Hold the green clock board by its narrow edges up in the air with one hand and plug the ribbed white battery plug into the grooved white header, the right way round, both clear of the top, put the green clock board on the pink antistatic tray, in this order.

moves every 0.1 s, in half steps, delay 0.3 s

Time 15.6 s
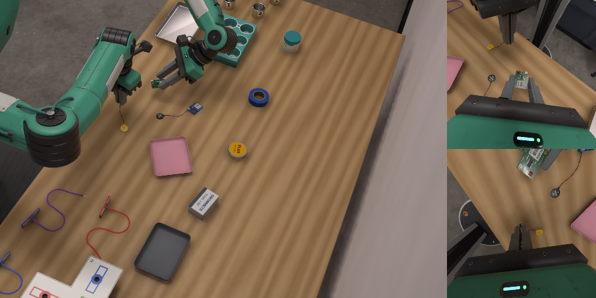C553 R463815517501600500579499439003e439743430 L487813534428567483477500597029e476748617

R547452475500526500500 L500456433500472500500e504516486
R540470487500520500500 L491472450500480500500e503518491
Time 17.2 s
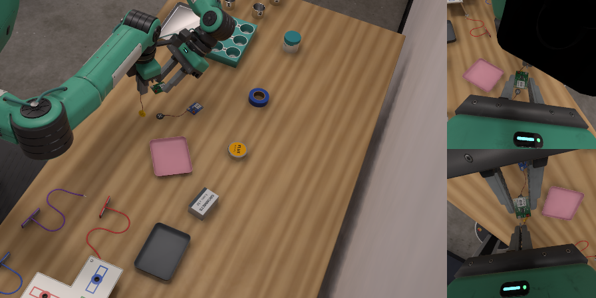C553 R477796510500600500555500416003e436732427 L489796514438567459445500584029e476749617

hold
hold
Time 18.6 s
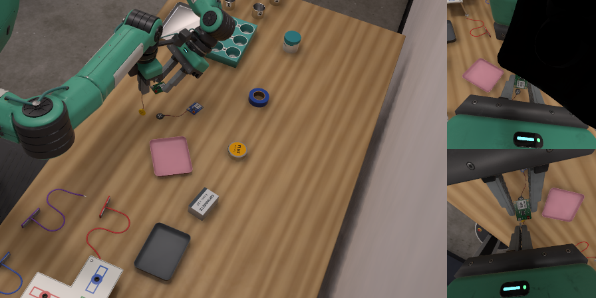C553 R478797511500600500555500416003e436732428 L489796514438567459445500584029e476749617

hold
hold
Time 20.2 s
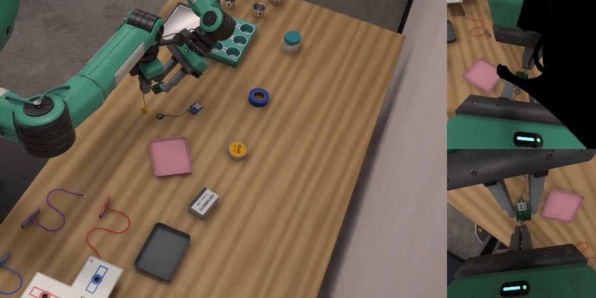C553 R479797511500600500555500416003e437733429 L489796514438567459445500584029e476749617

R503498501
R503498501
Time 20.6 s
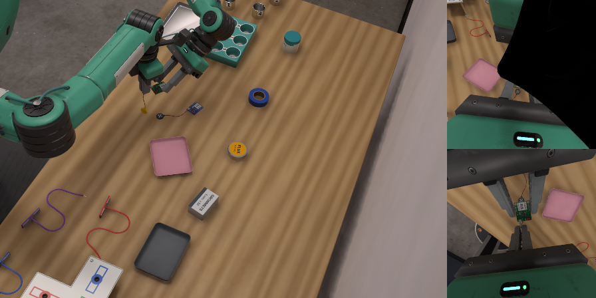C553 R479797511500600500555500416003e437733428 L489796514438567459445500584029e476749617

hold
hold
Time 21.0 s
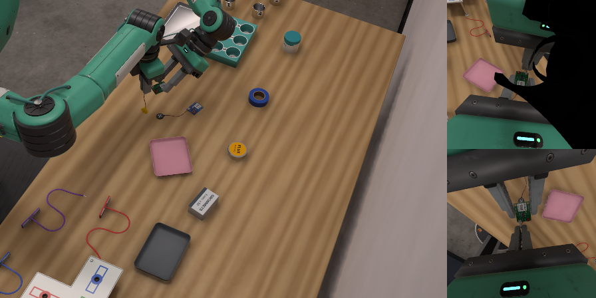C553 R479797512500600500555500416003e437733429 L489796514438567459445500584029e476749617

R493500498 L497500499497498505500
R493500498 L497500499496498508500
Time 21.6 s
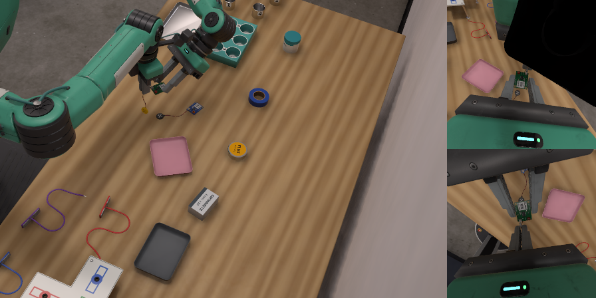C553 R479797511500600500555500416003e437733428 L489796514436563457444500583029e476750618

hold
hold
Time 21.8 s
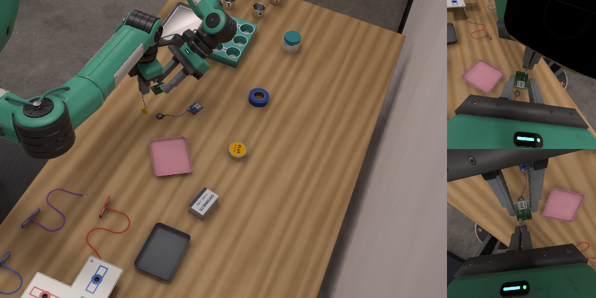C553 R478797511500600500555500416003e436733428 L489796514435562456444499583029e476751618

R501498502
R503498501
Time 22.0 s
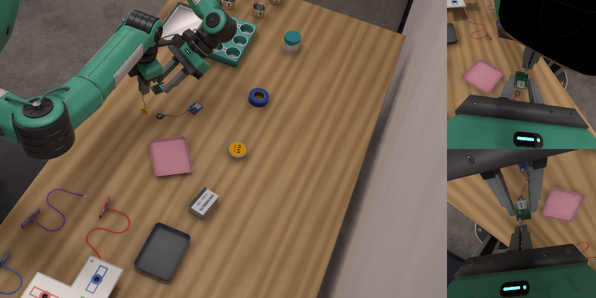C553 R478797511500600500555500416003e436733428 L489796514435562457444499583029e476751618

R503498501
R503498501
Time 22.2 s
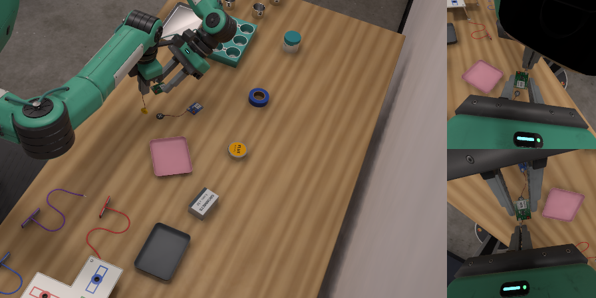C553 R478797511500600500555500416003e436733428 L489796514435562457444499583029e476751618

R501498502
hold
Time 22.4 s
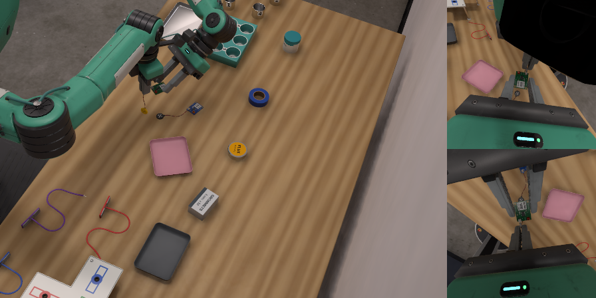C553 R479797511500600500555500416003e437733428 L489796514435562457444499583029e476751618

hold
hold
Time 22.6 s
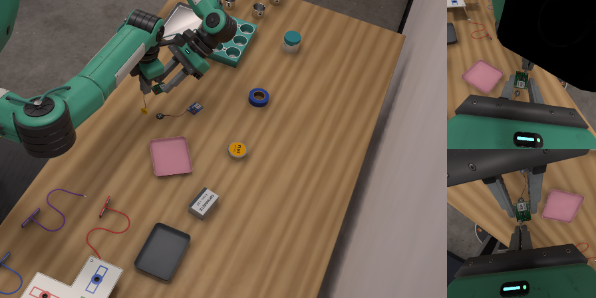C553 R479797511500600500555500416003e437733429 L489796514435562457444499583029e476751618

R496500499
R495500497
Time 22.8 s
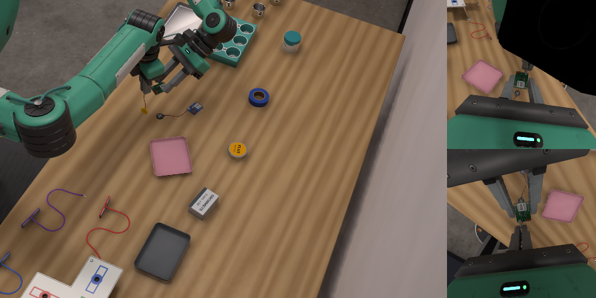C553 R479797511500600500555500416003e437733429 L489796514435562457444499583029e476751618

R493500498
R493500498
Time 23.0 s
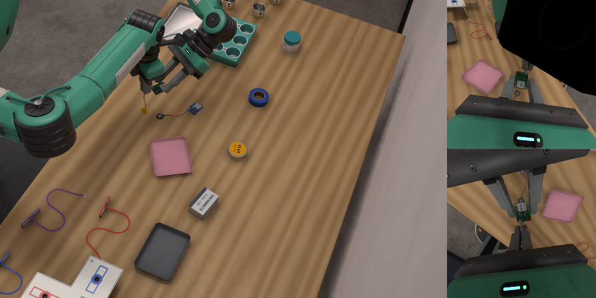C553 R479797511500600500555500416003e437733429 L489796514435562457444499583029e476751618

R497500499
R501498502
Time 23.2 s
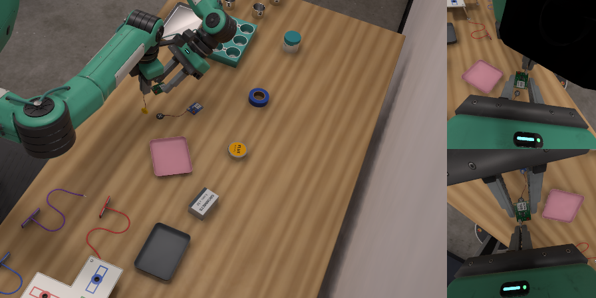C553 R479797511500600500555500416003e437733428 L489796514435562457444499583029e476751618

R503498503
hold
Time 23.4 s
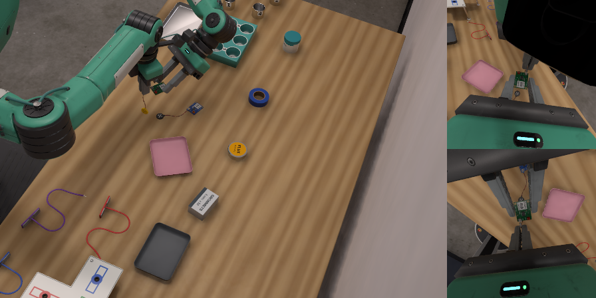C553 R479798511500600500555500416003e436733428 L489796514435562457444499583029e476751618

R500498500
hold
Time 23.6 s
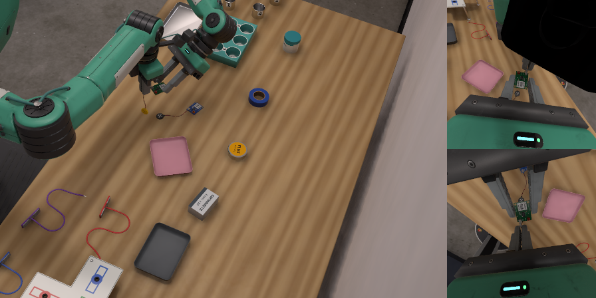C553 R479798511500600500555500416003e437733428 L489796514435562457444499583029e476751618

hold
hold
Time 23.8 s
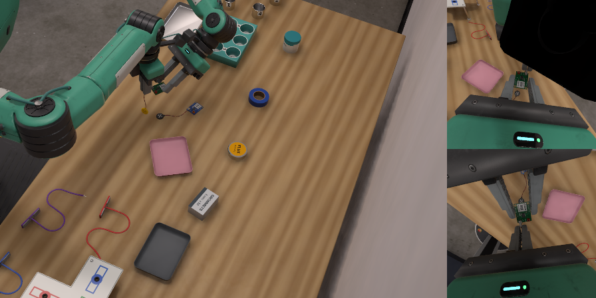C553 R479798512500600500555500416003e437733429 L489796514435562457444499583029e476751618

hold
R496498499 L497500499497500503500
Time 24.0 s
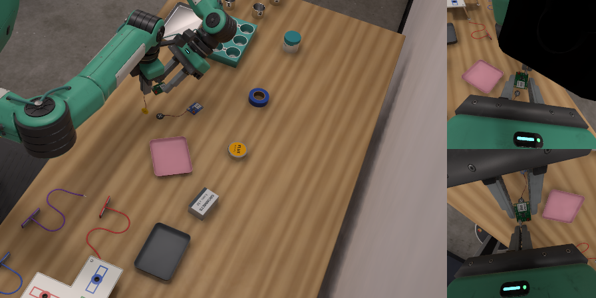C553 R479798511500600500555500416003e437733429 L489796514435562457444499583029e476751618

R493500498e500502500 L497500499494500508500e499530498
R492500496e497496497 L498500501492498509500
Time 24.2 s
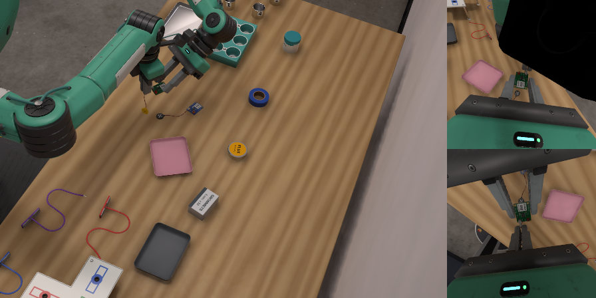C553 R479798511500600500555500416003e437733429 L489796514435562457444499583029e476751618

R492500496e499500498 L498500501492498509500e501534502
hold
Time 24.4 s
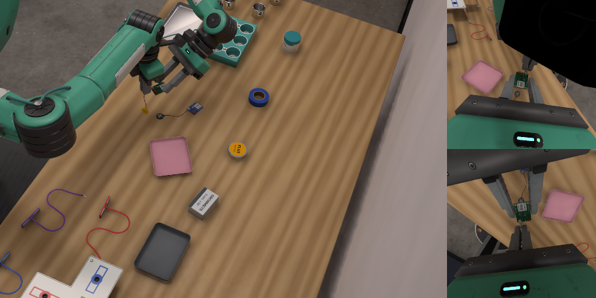C553 R479798511500600500555500416003e437733429 L489796514434561456444500583029e476752618

hold
hold
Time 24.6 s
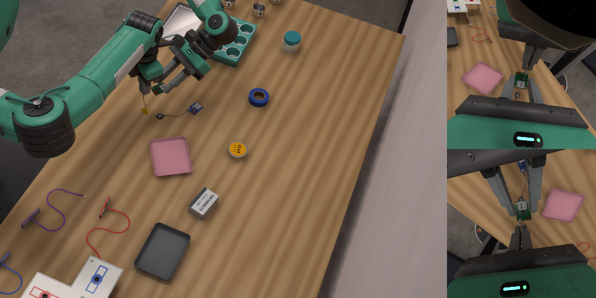C553 R479798511500600500555500416003e436733428 L489797514432557454444500583029e476755618

hold
hold
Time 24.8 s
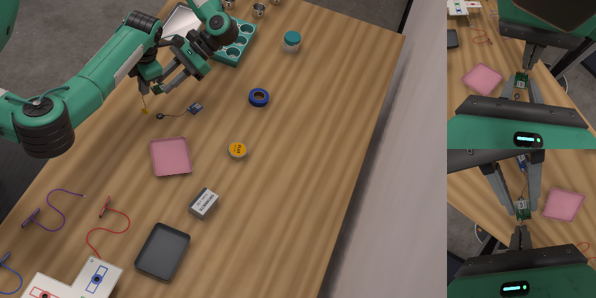C553 R478798511500600500555500416003e436733428 L489797514431555453443500582029e476758619

R500496500
hold
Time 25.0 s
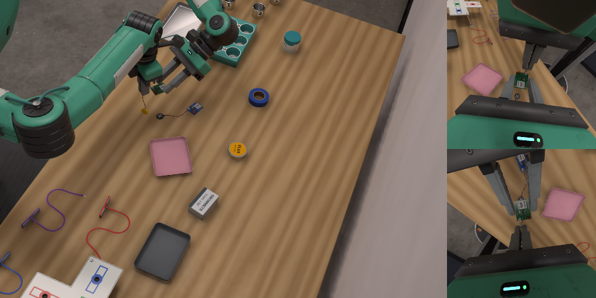C553 R478798511500600500555500416003e436733428 L489797514431555453443500582029e476758619

hold
R500498500
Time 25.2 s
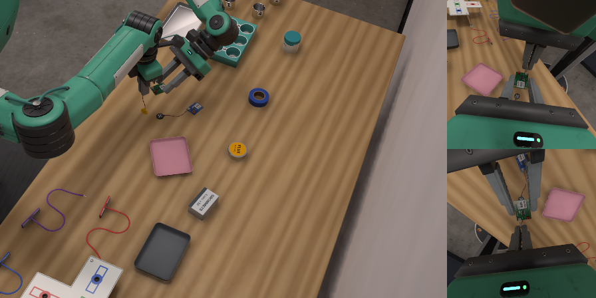C553 R478798511500600500555500416003e436733428 L489797514431555453443500582029e476758619

R501498502
R503498503
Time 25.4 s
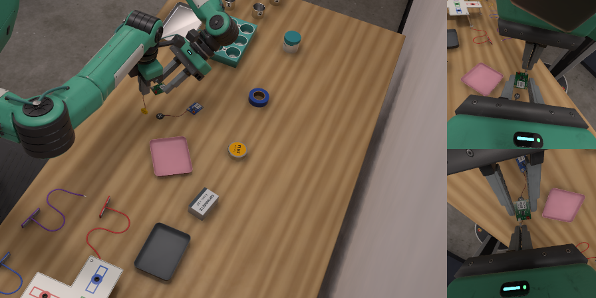C553 R479798511500600500555500416003e436733428 L489797514431555453443500582029e476758619

hold
R501498502
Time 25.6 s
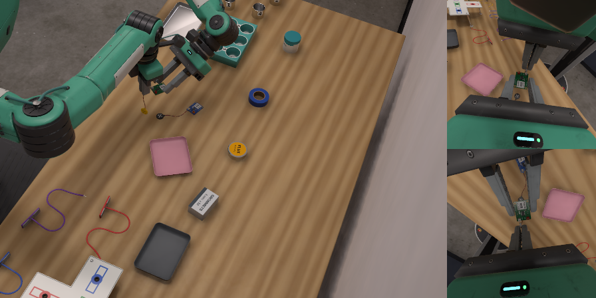C553 R479798511500600500555500416003e436733428 L489797514431555453443500582029e476758619

hold
hold
